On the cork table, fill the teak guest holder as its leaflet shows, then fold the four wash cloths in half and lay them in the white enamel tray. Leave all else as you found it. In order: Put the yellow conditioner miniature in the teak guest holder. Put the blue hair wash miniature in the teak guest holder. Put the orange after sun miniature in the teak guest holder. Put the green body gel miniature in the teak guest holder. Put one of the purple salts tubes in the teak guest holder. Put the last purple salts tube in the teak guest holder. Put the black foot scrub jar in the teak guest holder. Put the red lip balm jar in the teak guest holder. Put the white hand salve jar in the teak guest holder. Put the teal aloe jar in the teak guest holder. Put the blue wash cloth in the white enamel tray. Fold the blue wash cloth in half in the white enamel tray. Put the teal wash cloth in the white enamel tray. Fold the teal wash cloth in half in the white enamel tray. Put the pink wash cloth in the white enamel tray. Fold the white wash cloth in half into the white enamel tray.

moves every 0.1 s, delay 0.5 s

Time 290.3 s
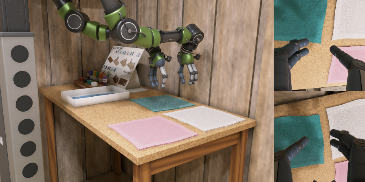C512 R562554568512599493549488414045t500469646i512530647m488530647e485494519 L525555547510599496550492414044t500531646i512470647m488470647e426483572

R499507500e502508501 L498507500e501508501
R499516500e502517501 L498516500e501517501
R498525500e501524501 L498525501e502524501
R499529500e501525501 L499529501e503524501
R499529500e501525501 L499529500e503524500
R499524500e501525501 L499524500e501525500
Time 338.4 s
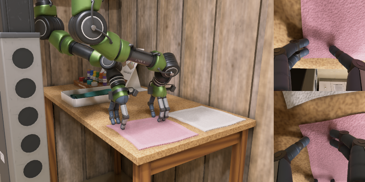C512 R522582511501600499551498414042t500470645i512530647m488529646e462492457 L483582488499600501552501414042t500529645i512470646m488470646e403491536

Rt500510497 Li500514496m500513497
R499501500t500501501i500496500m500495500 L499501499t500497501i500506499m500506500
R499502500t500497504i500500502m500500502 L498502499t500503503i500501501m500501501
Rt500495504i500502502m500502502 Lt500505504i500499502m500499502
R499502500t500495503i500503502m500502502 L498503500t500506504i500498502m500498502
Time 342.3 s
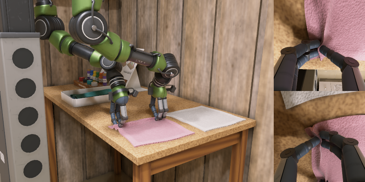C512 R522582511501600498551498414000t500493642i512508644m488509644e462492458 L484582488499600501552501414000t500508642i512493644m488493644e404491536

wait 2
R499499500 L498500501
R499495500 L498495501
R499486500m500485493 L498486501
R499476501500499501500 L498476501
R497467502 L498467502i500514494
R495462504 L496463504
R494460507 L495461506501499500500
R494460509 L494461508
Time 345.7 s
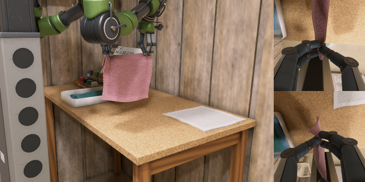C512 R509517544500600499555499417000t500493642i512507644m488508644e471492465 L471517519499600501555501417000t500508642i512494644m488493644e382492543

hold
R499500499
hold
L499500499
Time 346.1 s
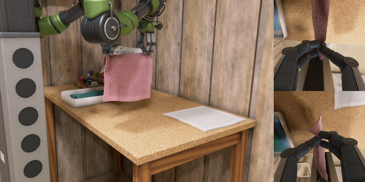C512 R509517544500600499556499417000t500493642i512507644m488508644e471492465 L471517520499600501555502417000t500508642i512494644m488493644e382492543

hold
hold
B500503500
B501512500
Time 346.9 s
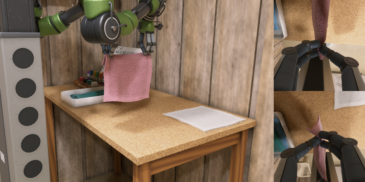C512 R509517544500600499556499417000t500493642i512507644m488508644e471492465 L471517520499600501555502417000t500508642i512494644m488493644e382492543

B505560503
B505562502
B505560502
B504555503
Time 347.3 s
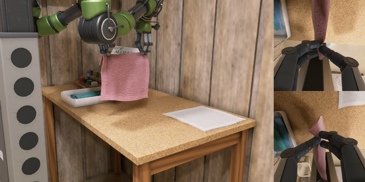C512 R504517550500600500556500417000t500493642i512507644m488508644e465492473 L467517526499600502556502417000t500508642i512494644m488493644e376491550

B504548503
B503538502
B502527501
B501515501
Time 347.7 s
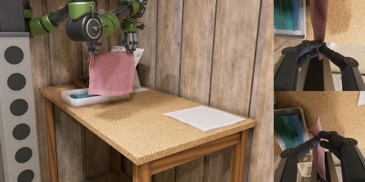C512 R487517573500600499557499418000t500493642i512507644m488508644e450492493 L449517548499600501556502417000t500508642i512494644m488493644e360491569

hold
hold
hold
hold
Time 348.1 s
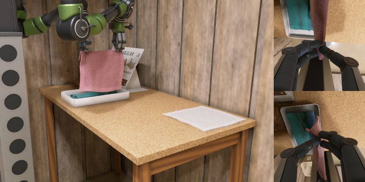C512 R474517588501600499557499418000t500493642i512507644m488508644e437492509 L437517563500600501557501418000t500508642i512494644m488493644e346492585

hold
hold
hold
hold
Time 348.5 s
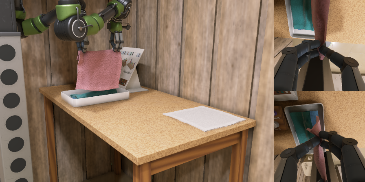C512 R470517593500600499557499418000t500493642i512507644m488507644e434492512 L433517567500600501557501418000t500508642i512494644m488493644e344492588

hold
hold
hold
hold
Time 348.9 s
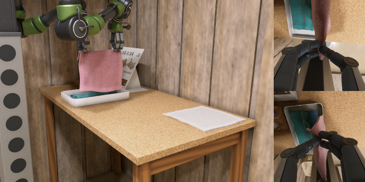C512 R471517592500600499557499418000t500493642i512507644m488507644e434492512 L434517567499600502557502418000t500508642i512494644m488493644e344492588

hold
hold
hold
hold
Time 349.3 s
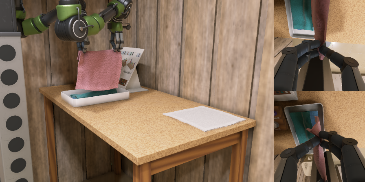C512 R471517592500600499557499418000t500493642i512507644m488507644e434492512 L434517567499600502557502418000t500508642i512494644m488493644e344492588

hold
hold
hold
hold
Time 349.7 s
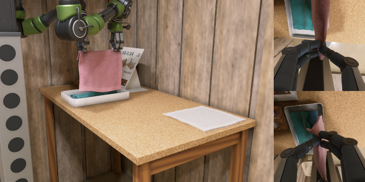C512 R471517592500600499557499418000t500493642i512507644m488507644e434492512 L434517567499600502557502418000t500508642i512494644m488493644e344492588

hold
hold
hold
hold
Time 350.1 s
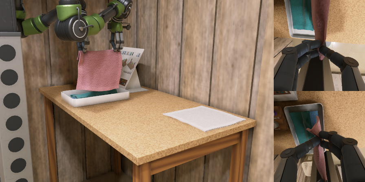C512 R471517592500600499557499418000t500493642i512507644m488507644e434492512 L434517567499600502557502418000t500508642i512494644m488493644e344492588

hold
hold
hold
hold
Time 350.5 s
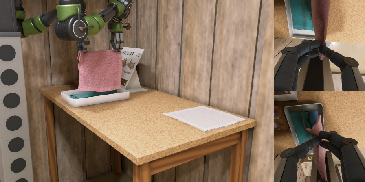C512 R471517592500600499557499418000t500493642i512507644m488507644e434492512 L434517567499600502557502418000t500508642i512494644m488493644e344492588

hold
hold
hold
hold
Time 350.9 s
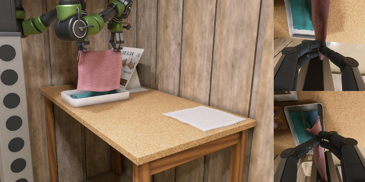C512 R471517592500600499557499418000t500493642i512507644m488507644e434492512 L434517567499600502557502418000t500508642i512494644m488493644e344492588

hold
hold
hold
hold
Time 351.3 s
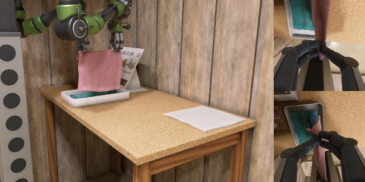C512 R471517592500600499557499418000t500493642i512507644m488507644e434492512 L434517567499600502557502418000t500508642i512494644m488493644e344492588

hold
hold
hold
hold
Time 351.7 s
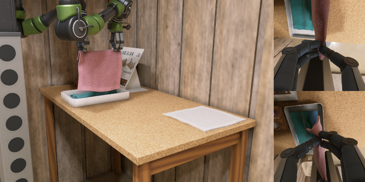C512 R471517592500600499557499418000t500493642i512507644m488507644e434492512 L434517567499600502557502418000t500508642i512494644m488493644e344492588

hold
hold
hold
hold
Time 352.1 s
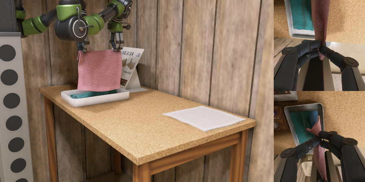C512 R471517592500600499557499418000t500493642i512507644m488507644e434492512 L434517567499600502557502418000t500508642i512494644m488493644e344492588

hold
hold
hold
hold
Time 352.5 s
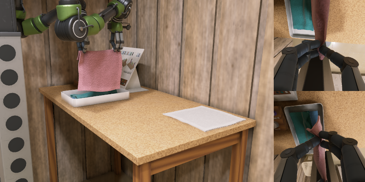C512 R471517592500600499557499418000t500493642i512507644m488507644e434492512 L434517567499600502557502418000t500508642i512494644m488493644e344492588

hold
hold
hold
hold
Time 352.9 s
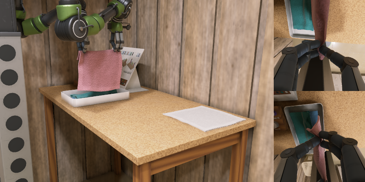C512 R471517592500600499557499418000t500493642i512507644m488507644e434492512 L434517567499600502557502418000t500508642i512494644m488493644e344492588

hold
hold
hold
hold
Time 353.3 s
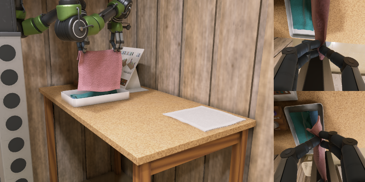C512 R471517592500600499557499418000t500493642i512507644m488507644e434492512 L434517567499600502557502418000t500508642i512494644m488493644e344492588

hold
hold
hold
hold
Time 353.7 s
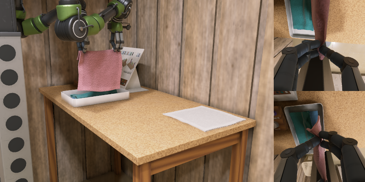C512 R471517592500600499557499418000t500493642i512507644m488507644e434492512 L434517567499600502557502418000t500508642i512494644m488493644e344492588

hold
hold
hold
hold
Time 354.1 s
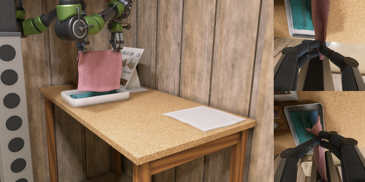C512 R471517592500600499557499418000t500493642i512507644m488507644e434492512 L434517567499600502557502418000t500508642i512494644m488493644e344492588

hold
hold
hold
hold
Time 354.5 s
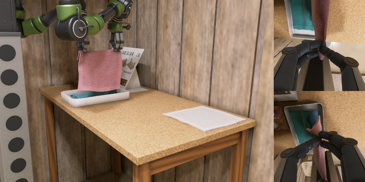C512 R471517592500600499557499418000t500493642i512507644m488507644e434492512 L434517567499600502557502418000t500508642i512494644m488493644e344492588

hold
hold
hold
hold
R498499501 L498500501
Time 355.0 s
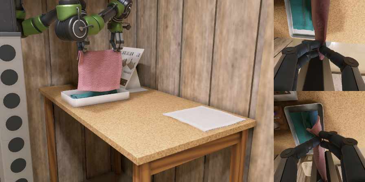C512 R471517592500600499557499418000t500493642i512507644m488507644e434492512 L434517567499600502557502418000t500508642i512494644m488493644e344492588

R497499503 L497500503
R494499508501500500500 L494500507501500500500
R491499512 L492500512
R488499517502500500500 L488500517502500500500
R485499521502500500500 L486501521
R483498525502500500500 L483502525502500501500
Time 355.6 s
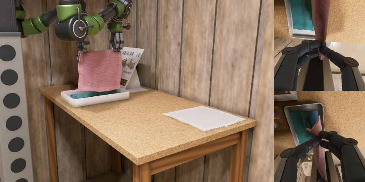C512 R471517592500600499557499418000t500493642i512507644m488507644e434492512 L434517567499600502557502418000t500508642i512494644m488493644e344491588

R482498527503500500500 L482502527503500501500
R481498529 L482502528
R481499529503500501500 L482502528503500501500
R481499529503500501500 L481502528503499501500
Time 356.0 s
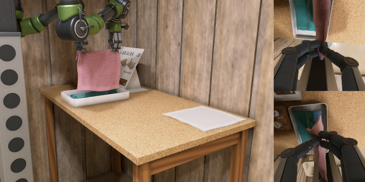C512 R467517597500600501557500418000t500493642i512507644m488507644e435492514 L431517572499600503557503418000t500508642i512494644m488493644e341491588

R481500528503500501500 L481503528503499501500
R482502527503500501500 L482505527503500501500
R483503525 L484506525503500501500
R486504522503500501500 L486506522
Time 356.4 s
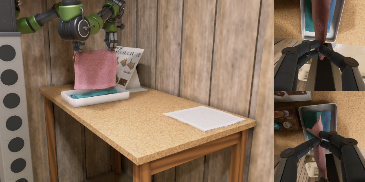C512 R461517607500600503557502418000t500493642i512507644m488507644e436492518 L424518582498600505557505418000t500508642i512494644m488493644e335490586

R488504519 L487505519502500501500
R490504515 L490504515
R492503511501500500500 L492504511502500500500
R494501508 L494503507
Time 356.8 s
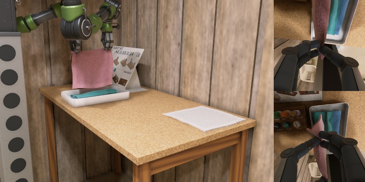C512 R454517618499600506557506418000t500493642i512507644m488507644e437491523 L417520592497600508557509419000t500508642i512494644m488493644e330489581

R496501504501500500500 L496501505
L498500502501500501500
R499500500
hold
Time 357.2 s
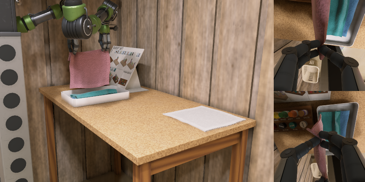C512 R450519625498600508557508418000t500493642i512507644m488507644e437490526 L413522599496599510557510419000t500508642i512494644m488493644e328488577

hold
hold
hold
hold
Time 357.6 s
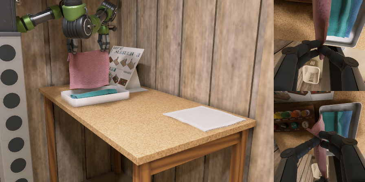C512 R449519626498600509557508419000t500493642i512507644m488507644e437490528 L412522601496599512557512419000t500508642i512493644m488493644e327487576

R500499498
L500499498
R500499498
hold
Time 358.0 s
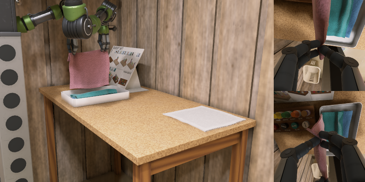C512 R449519627498600509557508419000t500493642i512507644m488507644e437490528 L412522601496599512557512419000t500508642i512493644m488493644e328488576

hold
hold
R500501498 L500502498
R501504496 L501504497
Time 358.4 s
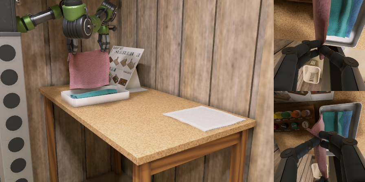C512 R449519626498600509557508419000t500493642i512507644m488507644e437490528 L412522601496599512557512419000t500508642i512493644m488493644e328488576

R503508493 L503509494500500499500
R506511490500500501500 L505512491
R509512486500500500500 L508512486499500499500
R511511482499501499500 L511510482498501499500
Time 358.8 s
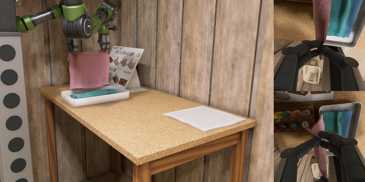C512 R449519626498600509557508419000t500493642i512507644m488507644e437490528 L412522601496599512557512419000t500508642i512493644m488493644e328488576

R513510479498501499500 L512509480498501498500
R514509478498501499500 L513509479498501498500
R513511478498501498500 L512511479498501498500
R512512480498500498500 L512512480497500498500
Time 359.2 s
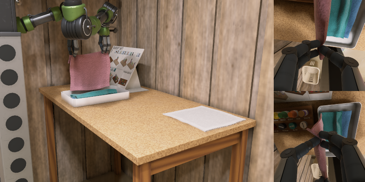C512 R450522624498600509557509419000t500493642i512507644m488507644e437490526 L413526599496599512557512419000t500508642i512493644m488493644e327487577

R511514480497500498500 L512513481497500498500
R511514481497500498500 L511514481497500498500
R511516482497500498500 L511516482
R510518483 L510518483498500498500
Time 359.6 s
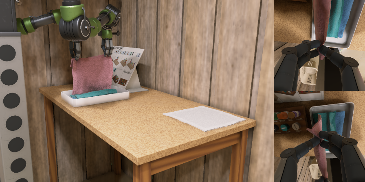C512 R455526618499600507557507418000t500493642i512507644m488507644e436491521 L418529593498600510557509418000t500508642i512493644m488493644e327488580

R509520485498500499500 L509520485497500498500
R508521487498500498500 L507521486497500498500
R506522489 L506523488
R504523491499500499500 L505523490
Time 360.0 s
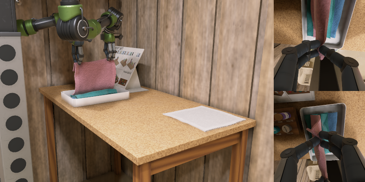C512 R460531610501600504557502418000t500493642i512507644m488507644e435492517 L423534585500600506557505418000t500508642i512494644m488493644e328488583

R503521493 L504521492
R502518495 L503517495500499499500
R501512497 L502512496
R500507498500499500500 L500508497
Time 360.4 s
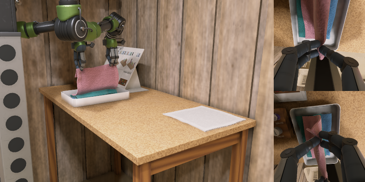C512 R464539605503600501557499418000t500493642i512507644m488507644e434492514 L427542580502600503557502418000t500508642i512494644m488493644e329489585

R500503499 L500503498500500500500
hold
hold
hold
